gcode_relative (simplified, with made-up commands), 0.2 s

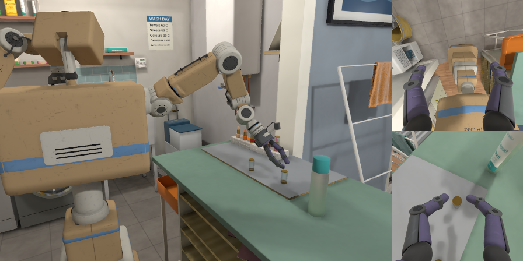R -174 -708 89, -59 -39 -71, -56 83 0, 35, tips 0 -26 146, 0 25 147. L 404 69 284, 0 0 -100, 0 -100 0, 126, tips 0 75 146, 0 -74 147. Base. Camera -961 -63 501, 90 -34 -27, -36 -93 -2

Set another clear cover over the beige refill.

T1 G91 G1 X-0.5 Y0.9 Z-1.3 A0.0 B0.0 C0.0 S35.0
T2 G91 G1 X0.1 Y0.4 Z0.0
